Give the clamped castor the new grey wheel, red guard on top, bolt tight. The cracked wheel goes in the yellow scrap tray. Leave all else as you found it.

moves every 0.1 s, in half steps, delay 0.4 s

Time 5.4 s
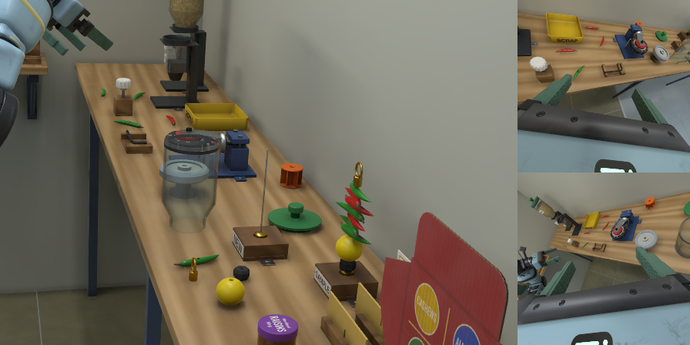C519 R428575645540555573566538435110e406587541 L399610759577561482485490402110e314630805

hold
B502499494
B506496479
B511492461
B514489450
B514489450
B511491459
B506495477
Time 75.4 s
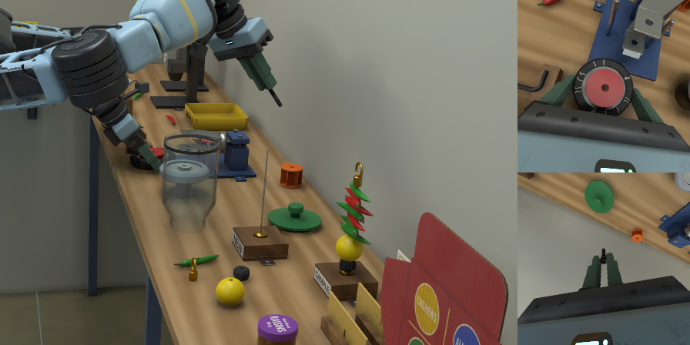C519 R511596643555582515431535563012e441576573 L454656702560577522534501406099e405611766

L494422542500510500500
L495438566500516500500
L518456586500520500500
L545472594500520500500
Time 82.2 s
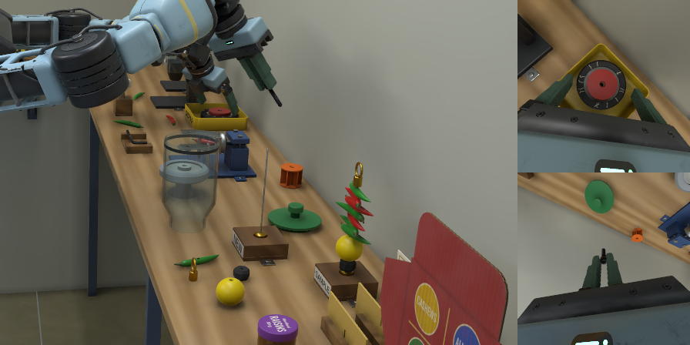C519 R511596643555582515431535563012e441576573 L487647793536586536567503426106e390604786

L501496502491524509500
L500498500496512505500
L502498499498504501468
L500500500
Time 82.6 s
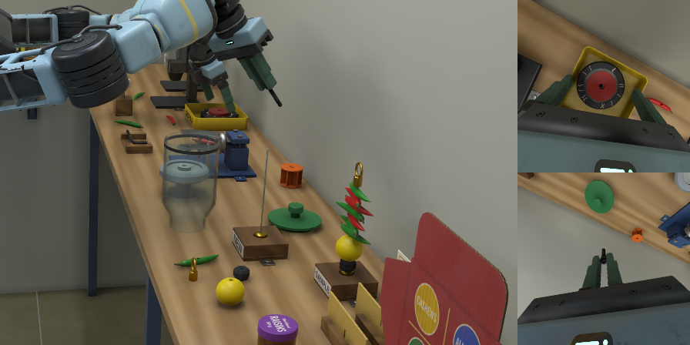C519 R511596643555582515431535563012e441576573 L487646794535592519545501411106e391603786

hold
hold
hold
hold
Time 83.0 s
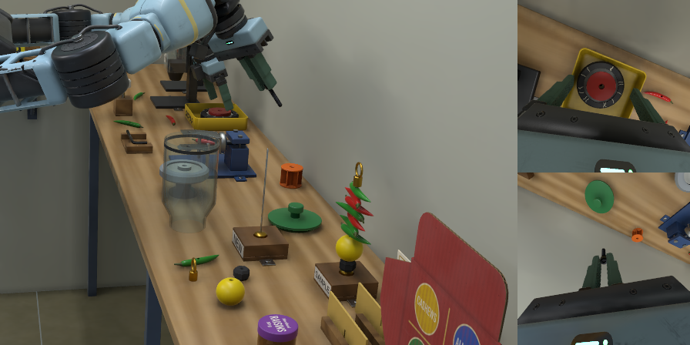C519 R511596643555582515431535563012e441576573 L488646794534593515540500408088e392602785

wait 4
L501500502
hold
hold
hold
L502512504502502499500
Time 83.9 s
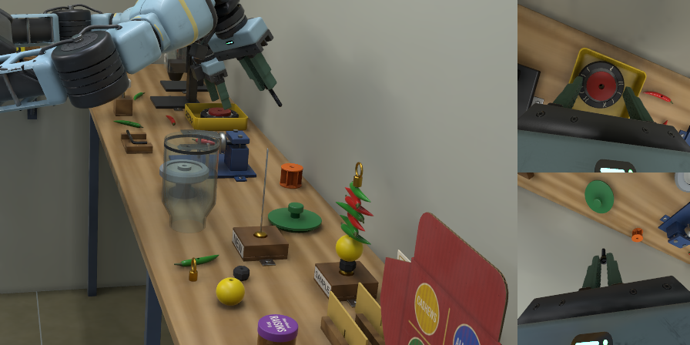C519 R511596643555582515431535563012e441576573 L488646794534593515541500409074e392602785

L502524508502502499496
L501524506
L501516502
hold
hold
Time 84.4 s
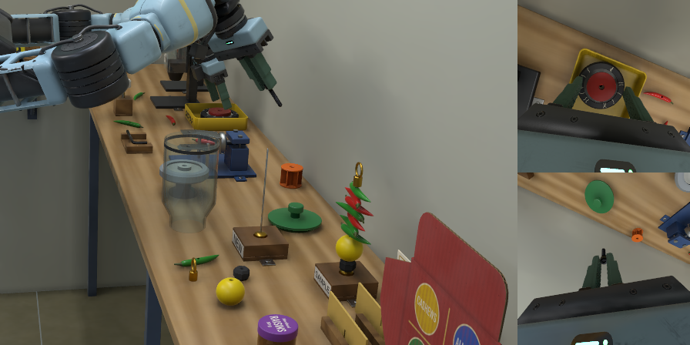C519 R511596643555582515431535563012e441576573 L488648795534593515540500408074e392603785

L500500500500500500485
hold
hold
hold
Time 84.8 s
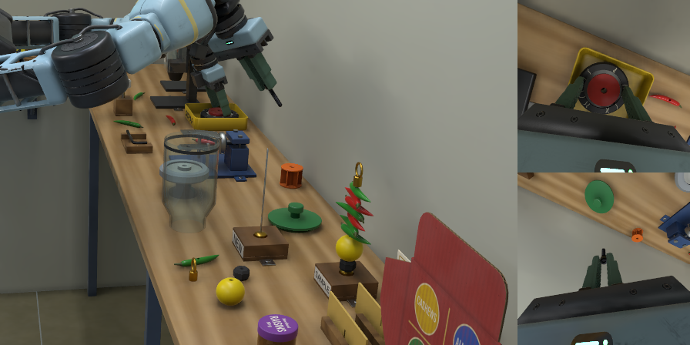C519 R511596643555582515431535563012e441576573 L488651795534593515540500408070e392604785

L500500500500500500495
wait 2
L500490500
L499474498
L499446494
L499422482500502500500
L497412454500506500500
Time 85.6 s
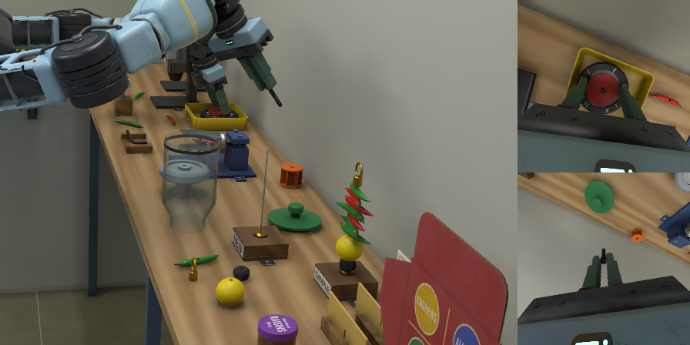C519 R511596643555582515431535563012e441576573 L488650795534593515540500408059e392604785

L494422423501512502500
L492440397501516502500
L488460383498518501500
L488480374498520501500
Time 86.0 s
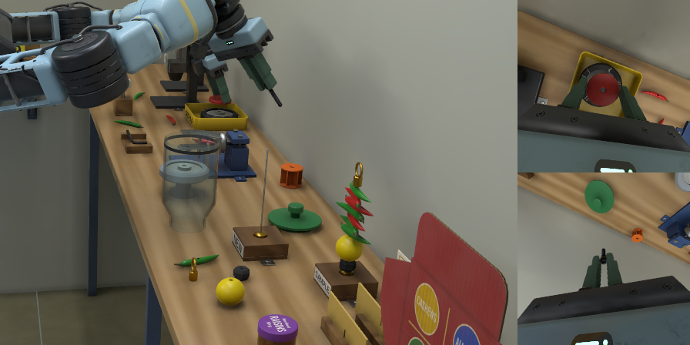C519 R511596643555582515431535563012e441576573 L488637792535592515539500408059e392598785

L489494367500522500500e517494481
L488502365500522500500e520494478
L489500367498522501500
L489502367499522503500
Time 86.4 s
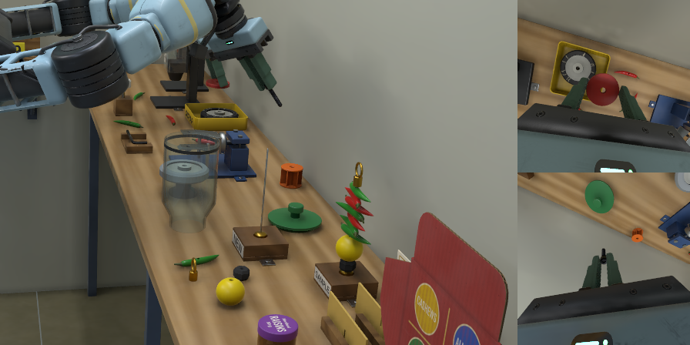C519 R511596643555582515431535563012e441576573 L485625766536593510525500403059e393594783

L489498367500522500500
L488502370500522500500
L489502367498522501500
L489500367498522501500
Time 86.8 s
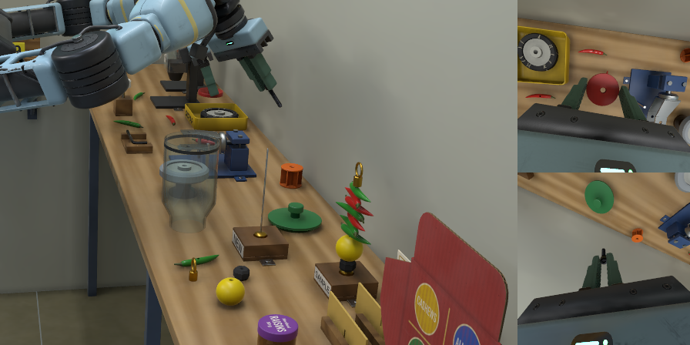C519 R511596643555582515431535563012e441576573 L482625736537593504509501400059e399593776

L489500367500522500500
L488502370500522500500
L488506374500520500500
L489518385499518498500
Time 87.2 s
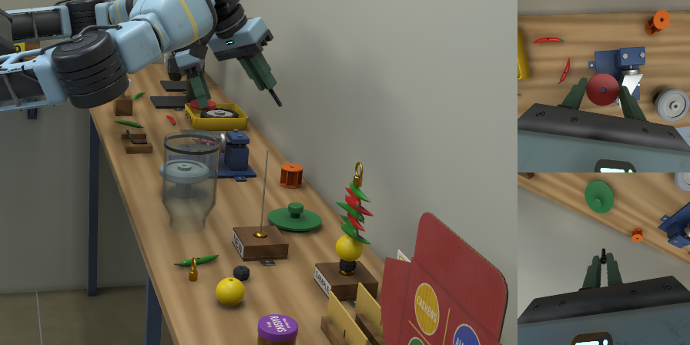C519 R511596643555582515431535563012e441576573 L480626710537593498494500400059e407593763

L492528397499516498500
L493540413498514501500
L493546429500512500500
L494542448500508500500
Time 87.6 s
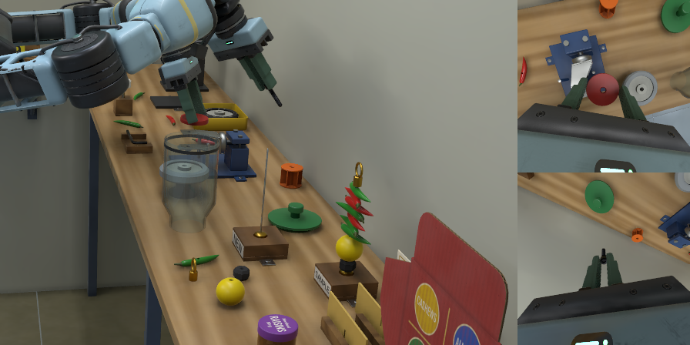C519 R511596643555582515431535563012e441576573 L477627682536593493478501402059e413593746

L497530465500504500500
L499516482
L499506494499502498500
hold
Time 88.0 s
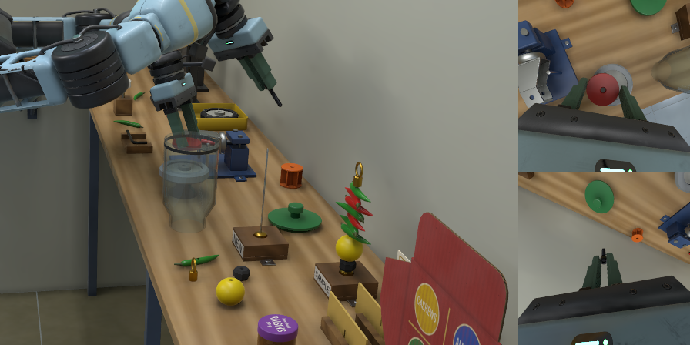C519 R511596643555582515431535563012e441576573 L475636664535593489469501405059e416597735

hold
hold
L500500500
L501504502
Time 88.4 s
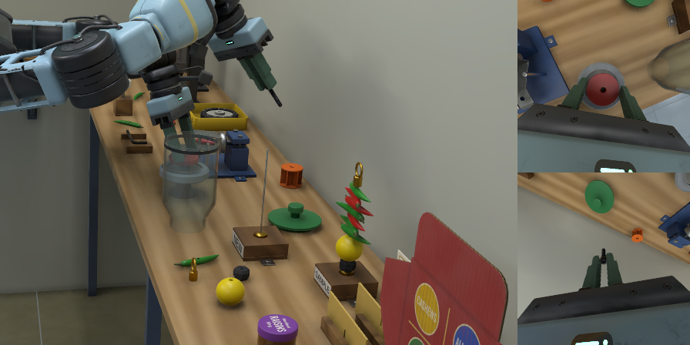C519 R511596643555582515431535563012e441576573 L474639661536593488467501406059e416598734

L501510502
L503512501
L503510501
L503510501
L501512502
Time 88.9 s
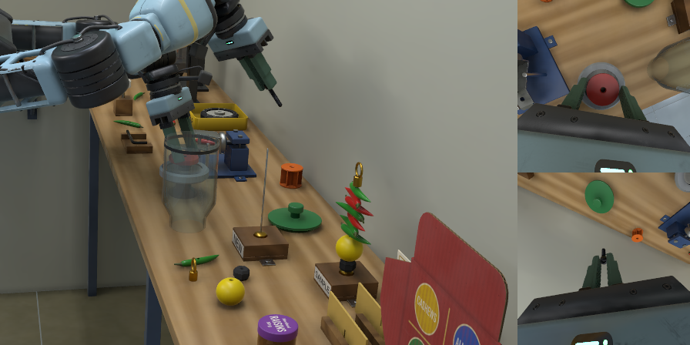C519 R511596643555582515431535563012e441576573 L475639661536593488467501406059e416599734

L500512500
L500512500
L500508500
L500500500
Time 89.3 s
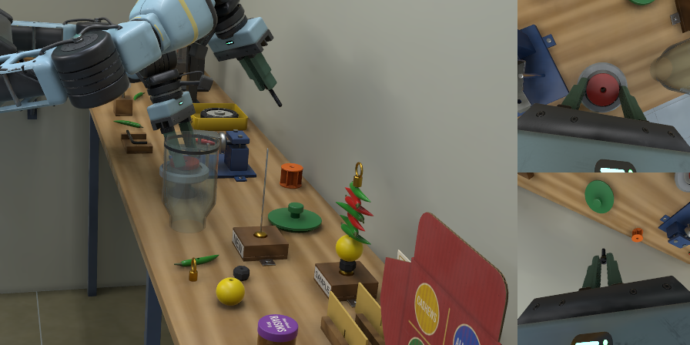C519 R511596643555582515431535563012e441576573 L475642661536593488467501406059e416600734

hold
hold
hold
hold
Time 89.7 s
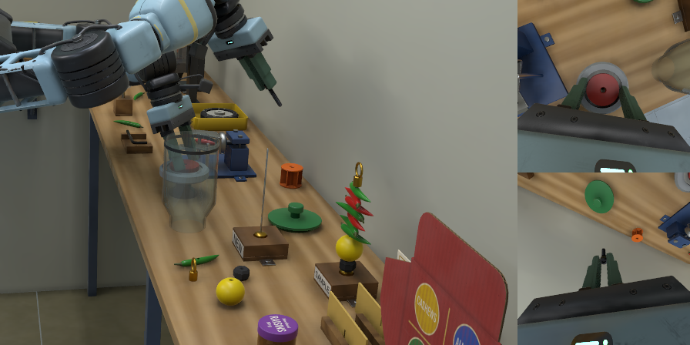C519 R511596643555582515431535563012e441576573 L475643661536593488467500406059e416601734

hold
L500500500500500500511
hold
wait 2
L500500500500500500513
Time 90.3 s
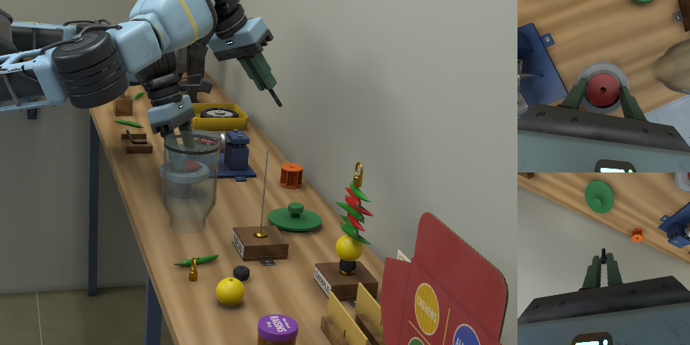C519 R511596643555582515431535563012e441576573 L475643661536593488467501406065e416601734

L500494500
L498488501499500498510
L495490503497500490500
L489496504493498483508
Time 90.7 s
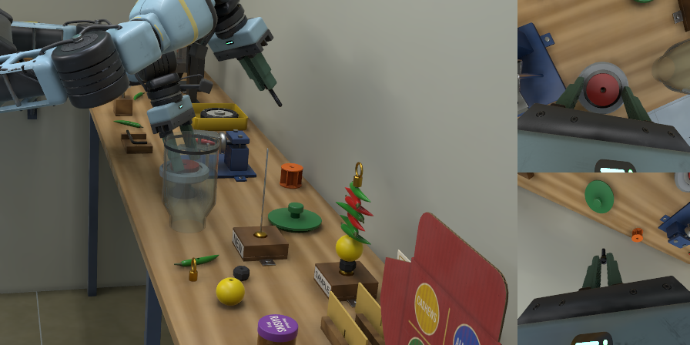C519 R511596643555582515431535563012e441576573 L475643661536593488467501406082e416601734

L485500506491498480500
L484502504493500479506
L484502504493500479500
L486500503493500479504
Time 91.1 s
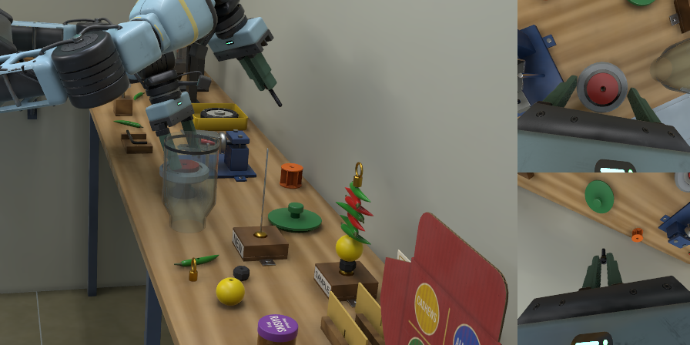C519 R511596643555582515431535563012e441576573 L474641661540591487467501406099e415601738

L489500504493500483500
L490500503496500489500
hold
L500500500499500498500
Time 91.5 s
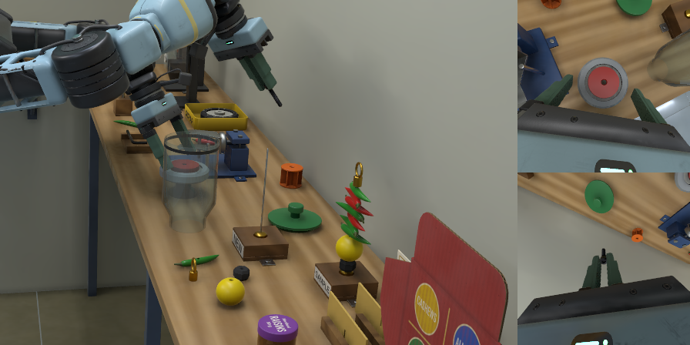C519 R511596643555582515431535563012e441576573 L471641662554582482468500405110e414603746

hold
hold
hold
L508510498
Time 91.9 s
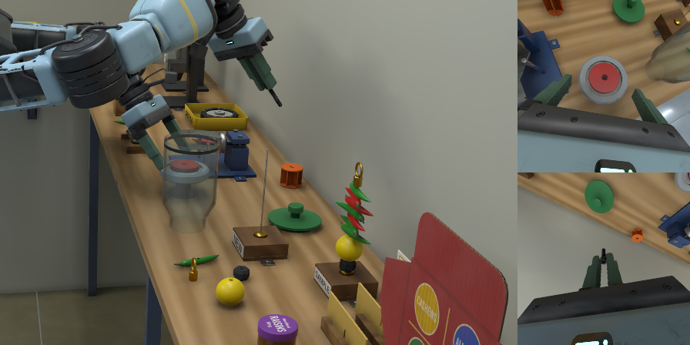C519 R511596643555582515431535563012e441576573 L469641663560577479468500405110e413604748

L516520496
L519524494
L519522494
L515520494
L510514497
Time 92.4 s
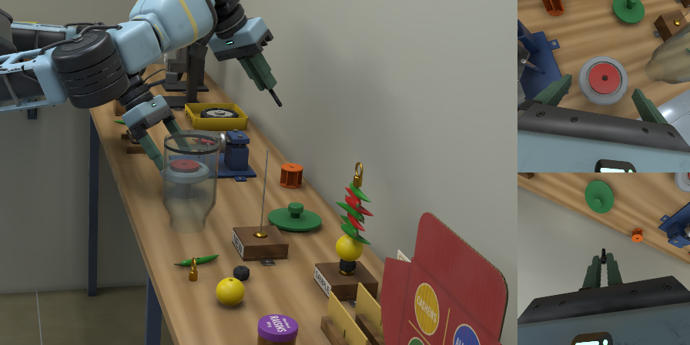C519 R511596643555582515431535563012e441576573 L471643662560577479468500405110e413606748

L506506499
hold
hold
L500500500500500500460
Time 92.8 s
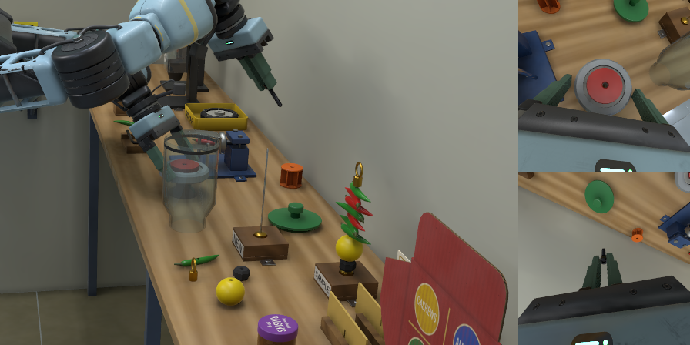C519 R511596643555582515431535563012e441576573 L474647661560577479468500405110e413608745

L500500500500500500460
L500500500500500500460
L500500500500500500490
L500500500500500500490
